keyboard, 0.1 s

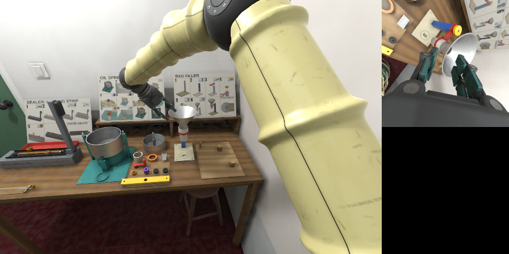R -111 343 695, 50 79 35, 65 -61 46, 42. Camera 666, 0 52 85, 100 0 0

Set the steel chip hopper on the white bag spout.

> a4 r20 s3 z25
